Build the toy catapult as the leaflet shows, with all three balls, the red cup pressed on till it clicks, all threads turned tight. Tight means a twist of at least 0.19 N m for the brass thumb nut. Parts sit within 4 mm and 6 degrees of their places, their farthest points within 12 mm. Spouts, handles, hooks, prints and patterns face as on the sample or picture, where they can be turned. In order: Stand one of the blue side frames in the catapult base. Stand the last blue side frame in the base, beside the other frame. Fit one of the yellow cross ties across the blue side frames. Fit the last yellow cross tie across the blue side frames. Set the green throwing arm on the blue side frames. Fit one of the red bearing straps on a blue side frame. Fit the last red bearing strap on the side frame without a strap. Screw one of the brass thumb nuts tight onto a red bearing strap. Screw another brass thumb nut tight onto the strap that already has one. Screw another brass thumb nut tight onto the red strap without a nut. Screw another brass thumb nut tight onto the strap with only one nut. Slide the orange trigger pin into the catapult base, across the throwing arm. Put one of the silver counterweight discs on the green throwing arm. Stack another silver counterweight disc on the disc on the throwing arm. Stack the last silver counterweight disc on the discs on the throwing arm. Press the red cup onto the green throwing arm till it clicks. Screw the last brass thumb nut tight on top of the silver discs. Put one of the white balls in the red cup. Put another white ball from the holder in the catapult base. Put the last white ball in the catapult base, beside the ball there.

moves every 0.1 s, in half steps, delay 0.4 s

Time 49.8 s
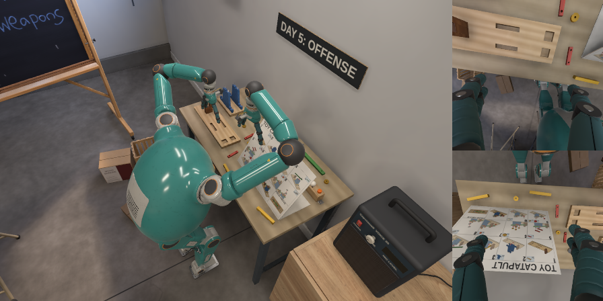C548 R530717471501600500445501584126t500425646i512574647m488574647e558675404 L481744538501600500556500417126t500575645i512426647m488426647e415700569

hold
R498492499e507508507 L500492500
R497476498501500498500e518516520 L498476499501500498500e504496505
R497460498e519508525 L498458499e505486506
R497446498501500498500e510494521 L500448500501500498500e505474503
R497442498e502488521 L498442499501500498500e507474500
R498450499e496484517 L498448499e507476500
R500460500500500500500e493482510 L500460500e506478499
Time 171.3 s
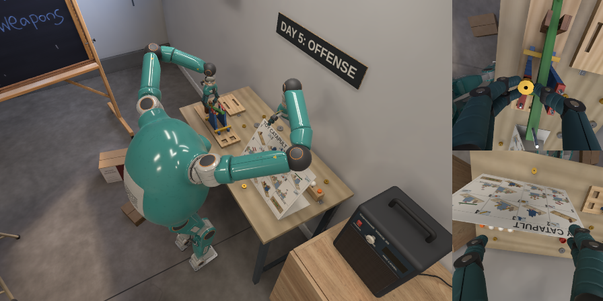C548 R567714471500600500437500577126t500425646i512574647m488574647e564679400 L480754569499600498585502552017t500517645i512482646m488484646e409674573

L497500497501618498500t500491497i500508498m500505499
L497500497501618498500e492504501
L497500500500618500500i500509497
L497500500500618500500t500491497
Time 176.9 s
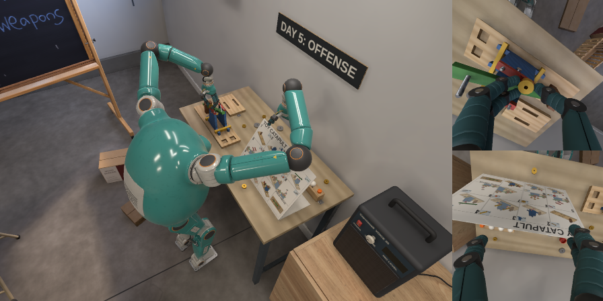C548 R567714471500600500437500577126t500425646i512574647m488574647e564679400 L479754569504600499419504559021t500519645i512480647m488482646e407670571

L503500500501618498500t500496499m500504499
L502500501501618498500e506506502
L501500498503618500500i500506498m500503499
L501500498502616501500
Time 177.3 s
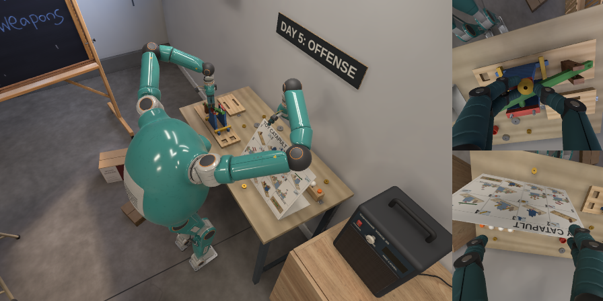C548 R567714471500600500437500577126t500425646i512574647m488574647e564679400 L479754569502600497492503600018t500516644i512481646m488482645e408672572

L501502498500618500500e503504503
L501500498501618498500
L500500497501618498500t500494498m500504499
L497502497500618500500
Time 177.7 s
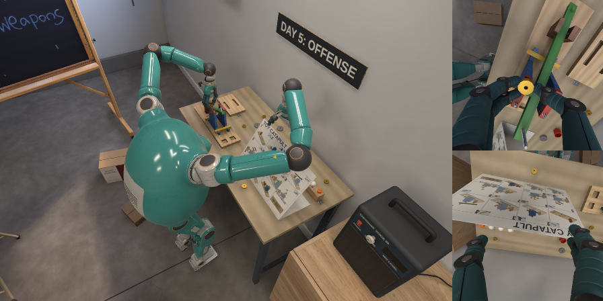C548 R567714471500600500437500577126t500425646i512574647m488574647e564679400 L480754569500600498572502570018t500517645i512482646m488483646e409673573

L498502499501618498500e496506502
L498500499501618498500
L497500497503618500500
L496502499502618501500e493506502
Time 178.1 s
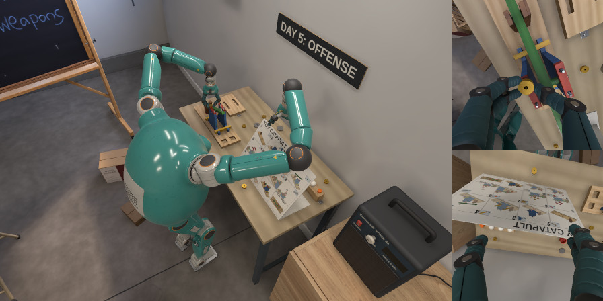C548 R567714471500600500437500577126t500425646i512574647m488574647e564679400 L480754568499600500599501490018t500517645i512482646m488483645e409675574

L497500500500616500500
L497500500500618500500e489504501
L497500500501618498500
L497500500501616498500
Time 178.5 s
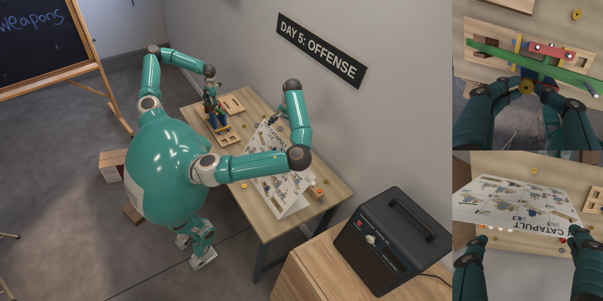C548 R567714471500600500437500577126t500425646i512574647m488574647e564679400 L479754568500600503554502416017t500517645i512482646m488483645e408677574

L497500500500618500500e489504501
L499500502500618500500
L500500503501618498500
L499500502501610498500e494504500
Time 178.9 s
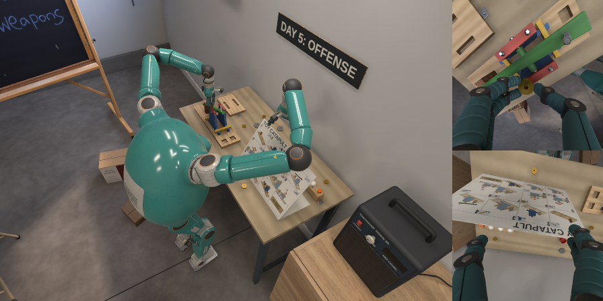C548 R567714471500600500437500577126t500425646i512574647m488574647e564679401 L479754568502600503471504404017t500517645i512482646m488483645e406678575

L499500502502570501500
hold
L500500500500504500500
hold
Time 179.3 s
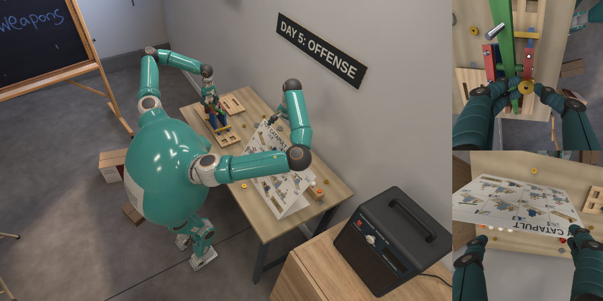C548 R567714471500600500437500577126t500425646i512574647m488574647e564679400 L478754568505600501408505461017t500517645i512482646m488483646e404680575

hold
L500500500500496500500t500496499i500504499m500502500
L500500500500484500500t500499500i500501500m500501500
L501500498500444500500t500501500i500499500m500499500
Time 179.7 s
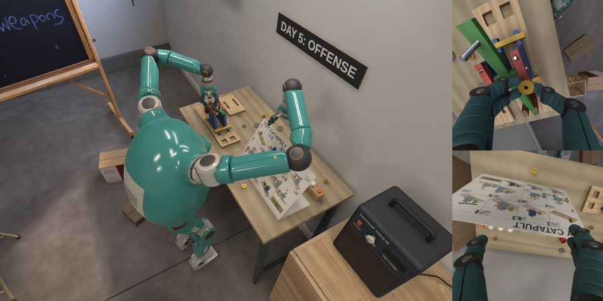C548 R567714471500600500437500577126t500425646i512574647m488574647e564679400 L478754568504600501400504491017t500517645i512482646m488483646e404679575

L500498497500406500500t500502500i500498500m500498500
L500498497499386502500e507490498
L501498498497382500500
L504500498498380499500
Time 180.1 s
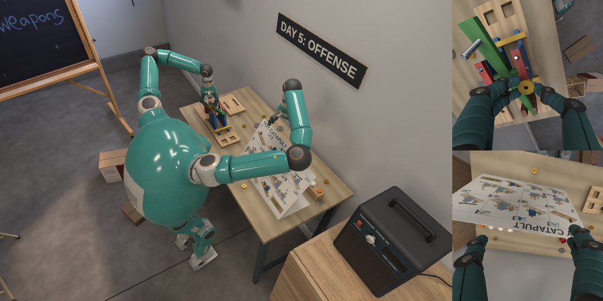C548 R567714471500600500437500577126t500425646i512574647m488574647e564679400 L478754568504600501401505486018t500518645i512482646m488483646e403679575

L503502500500382500500t500501500e514494499
L503500500499382502500
L503498500499382502500t500501500e513488498
L503500500500382500500
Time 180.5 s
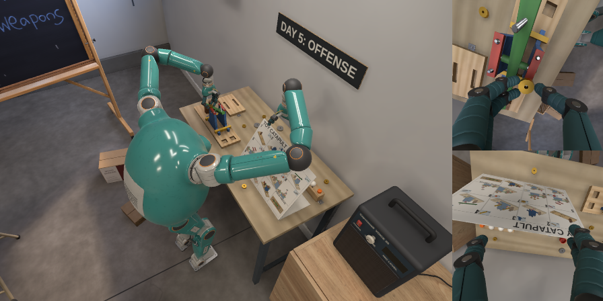C548 R567714471500600500437500577126t500425646i512574647m488574647e564679400 L479754568503600502440504420022t500519645i512480646m488481646e405678575

L504500501500382500500t500501500m500499500
L502500501498382499500e507494498
L500500503497382500500
L500500503499380502500
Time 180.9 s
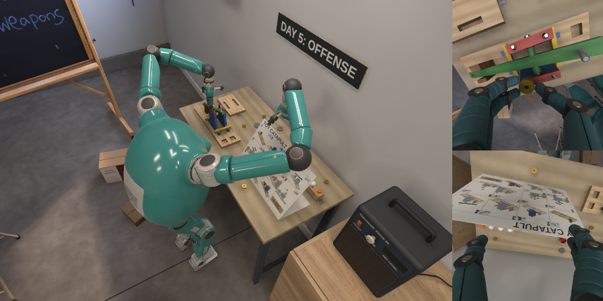C548 R567714471500600500437500577126t500425646i512574647m488574647e564679401 L479754568500600503524503403023t500520645i512480646m488481646e407677574

L500500503499382502500t500501500i500499500m500499500e505490497
L500500503500382500500
L500500503500382500500
L499502502499380502500
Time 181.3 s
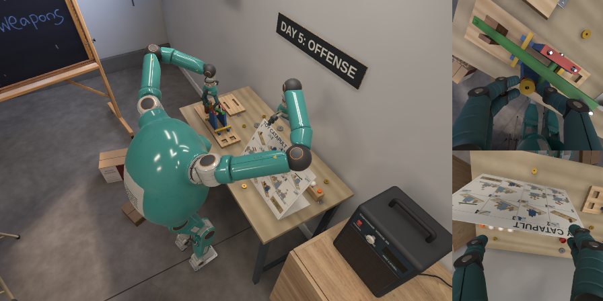C548 R567714471500600500437500577126t500425646i512574647m488574647e564679400 L479754568499600501590501457024t500521645i512480646m488480646e409675574

L497500503499382502500e496490499
L497498503500384500500
L499498502500382500500
L497500500499382502500e494490498
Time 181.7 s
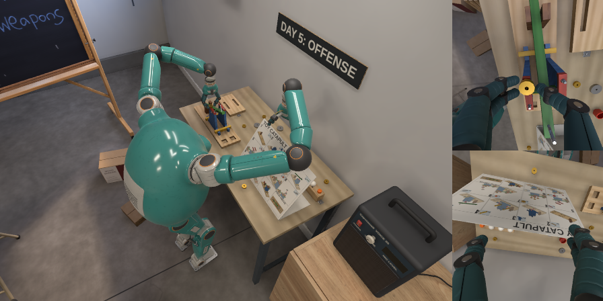C548 R567714471500600500437500577126t500425646i512574647m488574647e564679400 L479754569499600499591501542026t500522645i512479646m488479646e409674573

L497502500499380502500
L498500499500380500500
Re502502501 L496502499499382502500e494490495
L498498499498382499500
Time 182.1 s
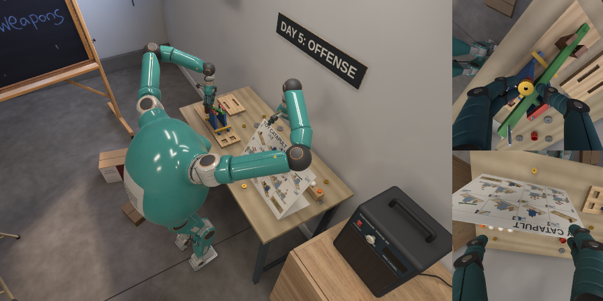C548 R567714471500600500437500577126t500425646i512574647m488574647e564679400 L479754569501600497526502597026t500522645i512479646m488479646e408673573

L497500497500388500500
L498498499500430500500
L500500500500476500500
hold
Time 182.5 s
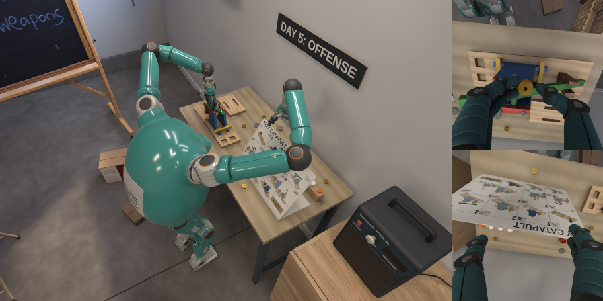C548 R567714471500600500437500577126t500425646i512574647m488574647e564678400 L479754569503600498441503581026t500522645i512479646m488479646e407671572

hold
L500500500500510500500t500497500i500504500m500503500
L500500500500524500500t500496500i500505500m500504500
L502502501500560500500e504502501
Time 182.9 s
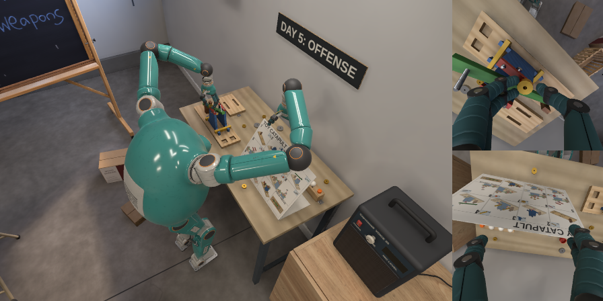C548 R567714471500600500437500577126t500425646i512574647m488574647e564678400 L478754569504600499408504540026t500522645i512479646m488479646e406670571

L503504503500596500500t500499500i500501499m500499500
L503502503500616500500t500497498i500503498m500501499
L502500501501618498500t500493497i500506497m500504498e503506503
L502500501501618498500t500492497i500508498m500506498
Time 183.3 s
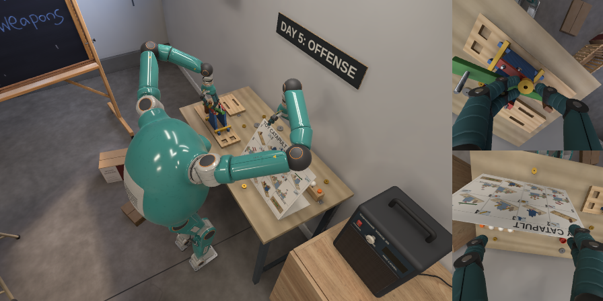C548 R567714471500600500437500577126t500425646i512574647m488574647e564678400 L478754569504600499412504547022t500520645i512480647m488481646e406670571

L503500500503618500500i500508498m500506499
L503500500502618501500i500509498
L503500500500616500500t500495499i500507498m500504499e507504504
L501500498501618498500t500496499i500506498m500503499
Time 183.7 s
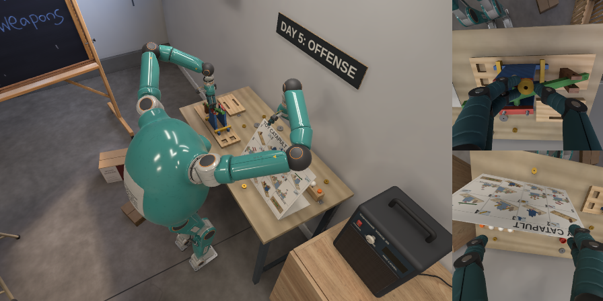C548 R567714471500600500437500577126t500425646i512574647m488574647e564678400 L479755569503600497471504596018t500517644i512481646m488482645e407671572

L501500498501618498500
L501500498500618500500i500505499e503504503
L501500498500620500500
L500500497501618498500
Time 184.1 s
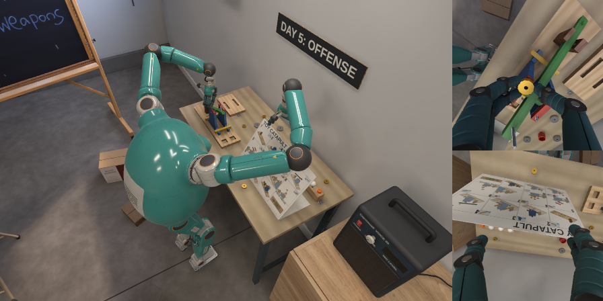C548 R567714471500600500437500577126t500425646i512574647m488574647e564678400 L479755569500600497555502584017t500517644i512482646m488483646e409673573

L498502499501618498500e496506502
L498502499501616498500
L498500499501616498500
L497502497503618500500e493506502
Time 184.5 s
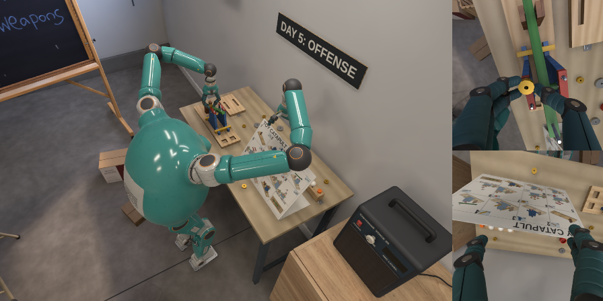C548 R567714471500600500437500577126t500425646i512574647m488574647e564678400 L480754568498600499599502511018t500517645i512482646m488484646e410675574

L496500499503618500500
L496500499500618500500
L497500500500616500500t500493498i500507498m500504499e489504501
L497500500500618500500
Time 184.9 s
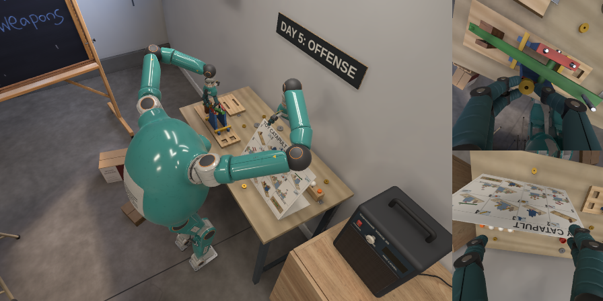C548 R567714471500600500437500577126t500425646i512574647m488574647e564678400 L480755568500600502572502430018t500518645i512482646m488484646e408676574

L497500500500618500500t500494498i500506498m500503499
L499500502501618498500e492506501
L499500502501620498500
L499500502503618500500
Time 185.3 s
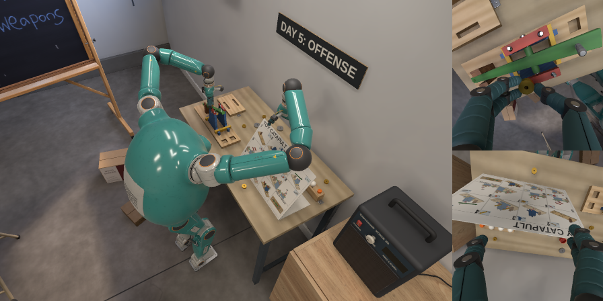C548 R567714471500600500437500577126t500425646i512574647m488574647e564678400 L479755568502600503492503400017t500517645i512482646m488484646e406678575

L499500502502610501500e499506502
L499500502500570500500
L500500500
L500500500500504500500
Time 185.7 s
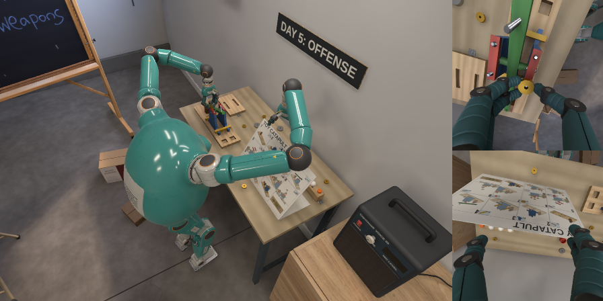C548 R567714471500600500437500577126t500425646i512574647m488574647e564678400 L478755568504600502418504442017t500517645i512482646m488483646e404679575

hold
hold
L500500500500494500500t500496499i500505499m500503500
L500500500500484500500t500499500i500502500m500501500
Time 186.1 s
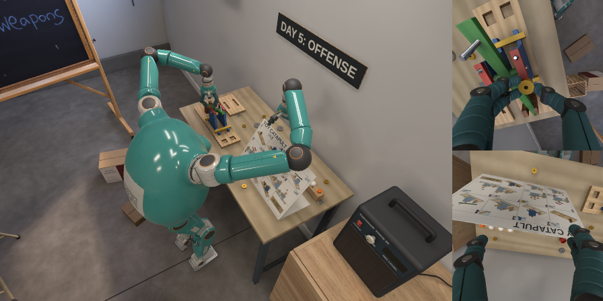C548 R567714471500600500437500577126t500425646i512574647m488574647e564678400 L478755568505600500400505491017t500517645i512482646m488483646e403680575

L501500498500446500500t500501500i500499500m500499500
L501498498500406500500t500502500i500498500m500498500e507492498
L501498498499386502500
L503500497497382500500e510490498
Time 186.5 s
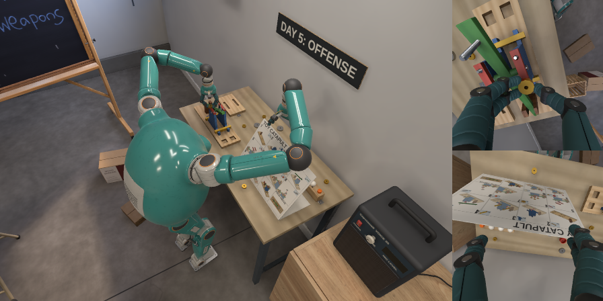C548 R567714471500600500437500577126t500425646i512574647m488574647e564678400 L478755568504600500401504490017t500517645i512482647m488483646e403680575

L503500497498382499500
L501500498500380500500t500501500i500499500
L501500498499380502500e514494499
L503500500499382502500t500501500m500499500
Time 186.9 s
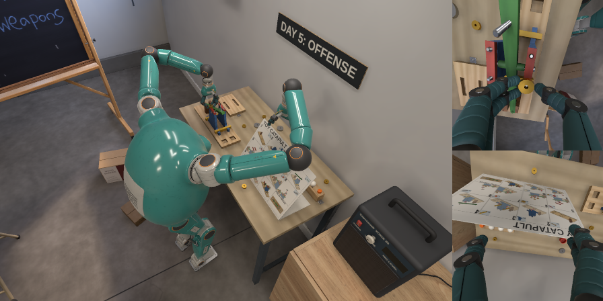C548 R567714471500600500437500577126t500425646i512574647m488574647e564678400 L478754568504600502423504436021t500519645i512480647m488482646e404679575

L503500503500382500500t500501500m500498500e510490498
L503502503500382500500t500501500
L502500501500380500500
L502498501497380500500t500501500e507494498
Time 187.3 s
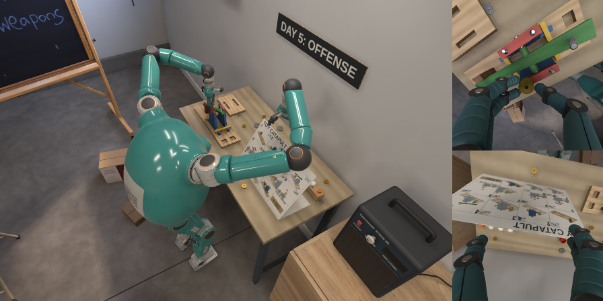C548 R567714471500600500437500577126t500425646i512574647m488574647e564678400 L479754568501600503501503400023t500520645i512479647m488481646e406677574

L500500503497382500500
L500500503500382500500
L500500503500384500500e503490497
L500500503499382502500
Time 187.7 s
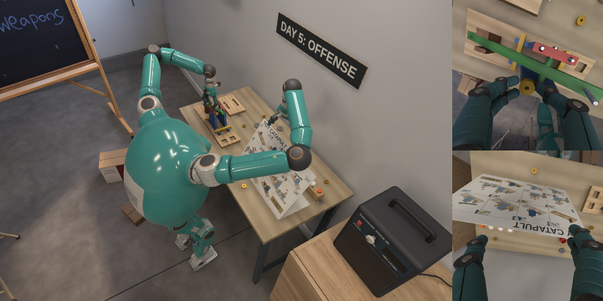C548 R567714471500600500437500577126t500425646i512574647m488574647e564678400 L479754568499600502578502438025t500521645i512479647m488480646e409676574

L499500502499382502500
L499500502500382500500e497492497
L497500503500382500500
L497500503499380502500
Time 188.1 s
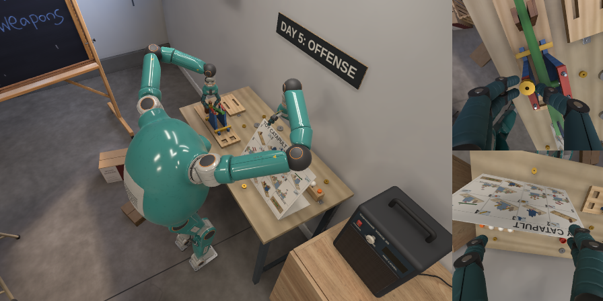C548 R567714471500600500437500577126t500425646i512574647m488574647e564678400 L479754569499600500598501521026t500522645i512479647m488479646e409675574

L497502500497382500500e494492498
Re502504501 L497500500500382500500
L497498500500382500500
L496502499499382502500e497492495
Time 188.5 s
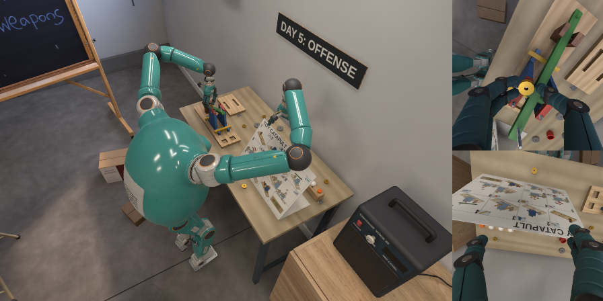C548 R567714471500600500437500577126t500425646i512574647m488574647e564678400 L479754569500600498546502589026t500522645i512479647m488479646e408673573

L498498499498382499500
L500500497500390500500
L498498499500430500500
L498500499499474502500
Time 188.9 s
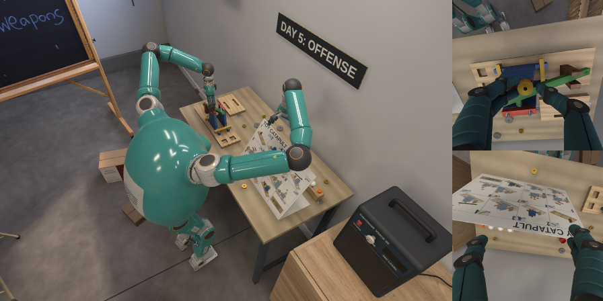C548 R567714471500600500437500577126t500425646i512574647m488574647e564679401 L479755569502600498460503592026t500522645i512479647m488479646e407672572

hold
hold
L502500501500510500500t500497500i500505499m500504500
L502500501501524498500t500496500
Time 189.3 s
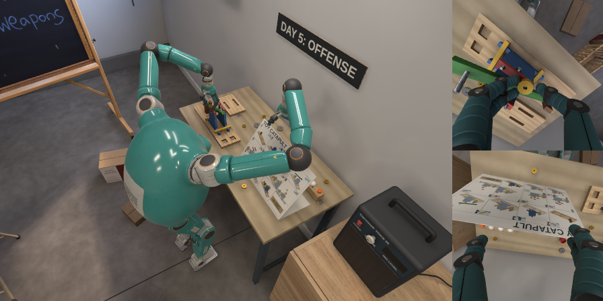C548 R567714471500600500437500577126t500425646i512574647m488574647e564679400 L478754569504600499409504541026t500522645i512479647m488479646e406670571

L502502501501562498500i500501499m500504500e503500500
L502502501500598500500t500499500i500502500m500500499
L503500503500616500500t500496499i500505499m500502499
L503500503500616500500t500492497i500508498m500505498
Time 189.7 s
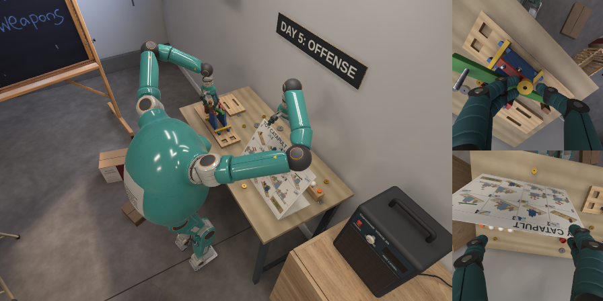C548 R567714471500600500437500577126t500425646i512574647m488574647e564679401 L478754569504600499409504542025t500521645i512479647m488480646e406670571

L502500501501618498500t500491496i500509497m500507498e507508504
L502500501501618498500t500491496i500512496m500508498
L503500500503620500500t500493498i500510497m500506499
L503500500503618500500t500495499i500509498m500503500e509504502
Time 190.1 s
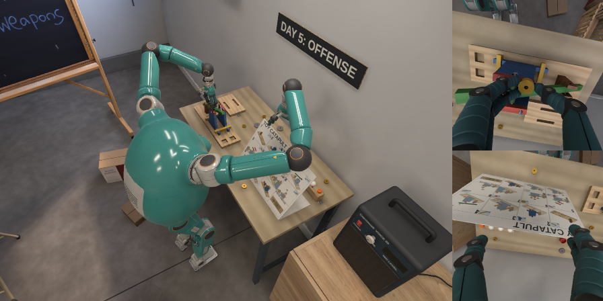C548 R567714471500600500437500577126t500425646i512574647m488574647e564679401 L479754569503600497451504587020t500519645i512481647m488482646e407671572

L500500500500606500500m500503499
L500502500500594500500t500493498
L500502500501588498500t500492497i500509497m500505498
L500502500501588498500t500491496e502502501
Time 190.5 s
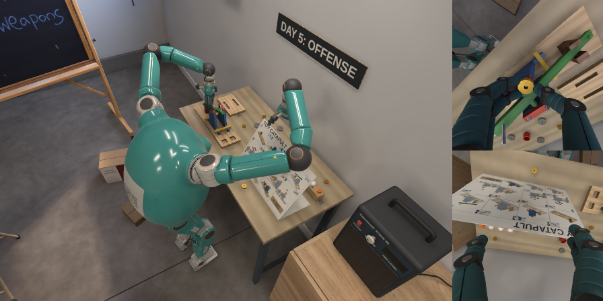C548 R567714471500600500437500577126t500425646i512574647m488574647e564679400 L479755569500600497537502593016t500517644i512482647m488485645e408673573

L500502500500588500500t500490496i500510496m500506498
L500502500502588501500
L498500499501588498500
L498500499501588498500e497502500
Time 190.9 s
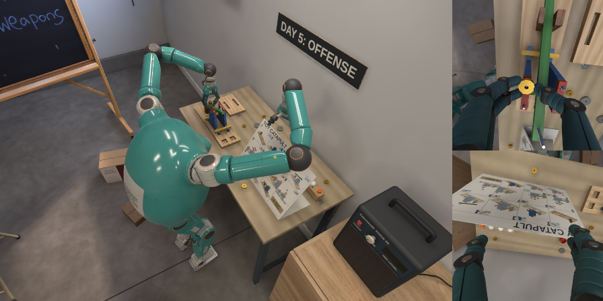C548 R567714471500600500437500577126t500425646i512574647m488574647e564679400 L480754569499600499590501544017t500517645i512482647m488485646e409675574

L498500499500588500500
L498502499500588500500t500494498i500507498m500502500
L498502499501588498500
L498500499501588498500t500493498e496498499
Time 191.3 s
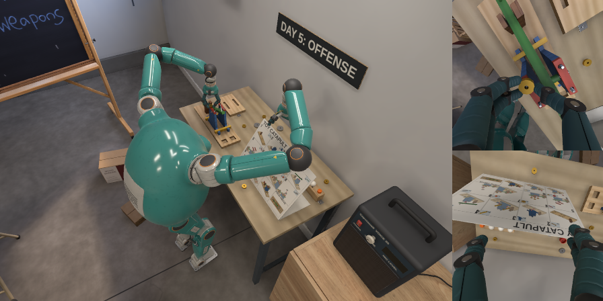C548 R567714471500600500437500577126t500425646i512574647m488574647e564679401 L480755568499600501598502480016t500517645i512483646m488485645e409676574

L498500499500586500500t500493498
L498500499500586500500m500502499
L497500500500588500500
L497500500501588498500
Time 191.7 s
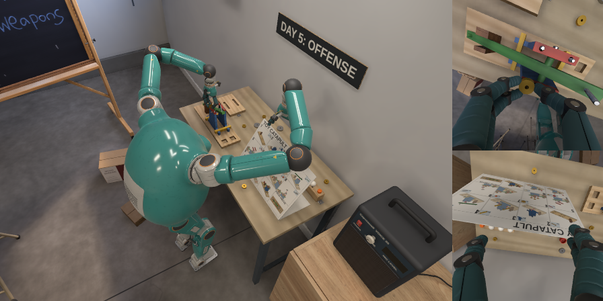C548 R567714471500600500437500577126t500425646i512574647m488574647e564679401 L479755568500600503565502424017t500518645i512483647m488485646e408677574

L500500500501588498500
L500500500500588500500e494502500
L497500500500588500500
L497500500501588498500
